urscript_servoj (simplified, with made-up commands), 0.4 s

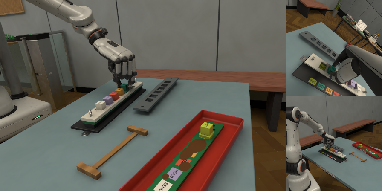R joints -43 4 119 -49 34 53, 503 337 921, 0 -1 -100, 98 20 0, 8, tips 21 46 177, 22 87 178, 10 63 89, -14 60 80, -31 59 73. Torso joints 438. Base. Camera 1041 -253 1182, -56 74 -37, 82 57 -9
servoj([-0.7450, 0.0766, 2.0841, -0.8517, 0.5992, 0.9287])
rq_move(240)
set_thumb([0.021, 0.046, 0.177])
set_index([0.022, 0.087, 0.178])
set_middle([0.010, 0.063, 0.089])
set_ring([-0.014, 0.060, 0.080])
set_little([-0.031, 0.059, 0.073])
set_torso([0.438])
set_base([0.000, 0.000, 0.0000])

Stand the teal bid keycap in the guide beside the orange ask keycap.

servoj([-0.7438, 0.0846, 2.0909, -0.8652, 0.5855, 0.9515])
rq_move(255)
set_thumb([0.023, 0.056, 0.174])
set_index([0.023, 0.078, 0.175])
set_middle([0.009, 0.063, 0.089])
set_ring([-0.015, 0.060, 0.080])
set_little([-0.030, 0.059, 0.073])
set_base([0.000, 0.000, -0.0001])
